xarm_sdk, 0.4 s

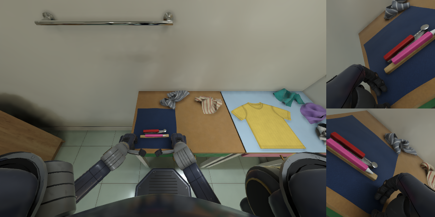R 303 -65 795, 0 0 -100, 100 0 0, 18, tips 15 30 124, 24 64 125, 6 63 125, -10 40 66, -21 39 60. L 302 173 795, 0 0 -100, -100 0 0, 20, tips 15 -27 125, 24 -62 126, 6 -62 126, -10 -40 66, -21 -39 59. Base. Head 0 54. Camera 101 1 1447, 58 0 -81, 0 -100 0
right.set_servo_cartesian([302.7, -65.1, 795.1, 180.0, -0.1, 90.3])
right.set_gripper_position(161)
right.move_thumb(15.3, 30.0, 124.5)
right.move_index(23.6, 63.6, 125.2)
right.move_middle(6.2, 62.9, 125.4)
right.move_ring(-10.0, 40.5, 66.1)
right.move_little(-21.3, 38.9, 59.9)
left.set_servo_cartesian([301.5, 172.9, 795.5, 179.9, -0.2, -89.9])
left.set_gripper_position(176)
left.move_thumb(14.8, -27.3, 125.4)
left.move_index(23.9, -62.0, 125.7)
left.move_middle(6.1, -62.4, 125.5)
left.move_ring(-10.0, -40.3, 66.4)
left.move_little(-20.8, -38.9, 59.1)
base.move(0.0, 0.0, 0.0)
head.move(0.1, 54.5)

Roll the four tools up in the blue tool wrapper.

right.set_servo_cartesian([304.2, -64.7, 792.9, 180.0, 0.0, 90.3])
right.set_gripper_position(43)
right.move_thumb(15.1, 37.3, 124.6)
right.move_index(23.6, 57.2, 125.2)
right.move_middle(6.2, 55.0, 125.5)
right.move_ring(-10.1, 40.8, 65.7)
right.move_little(-21.0, 38.9, 60.0)
left.set_servo_cartesian([302.8, 173.7, 791.9, 180.0, 0.0, -89.8])
left.set_gripper_position(2)
left.move_thumb(14.6, -38.5, 124.3)
left.move_index(24.0, -51.8, 125.0)
left.move_middle(6.3, -52.8, 124.6)
left.move_ring(-10.0, -40.3, 66.6)
left.move_little(-20.4, -38.9, 59.0)
base.move(-0.1, -0.1, 0.0)
head.move(0.0, 54.5)
